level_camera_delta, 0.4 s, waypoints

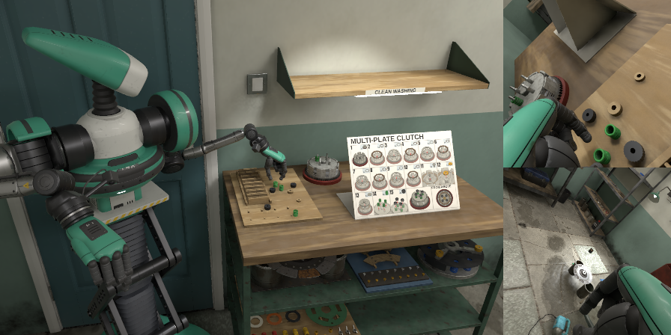R -252 523 566, 10 99 -9, 80 -13 -58, 5, tips 15 32 125, 16 61 126, 7 43 74, -10 40 66, -21 39 59. L 98 745 1414, 0 100 0, -100 0 -2, 15, tips 15 -25 124, 15 -68 125, 6 -43 74, -10 -40 66, -22 -39 59. Base. Camera 801, 0 44 90, 100 0 0

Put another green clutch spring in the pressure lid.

R500500500500500500501t500500500i501500500m500500500r500500500l500500500 L500520501500500500499t500500500i500500500m500500500r500500499l500499500 B500500500
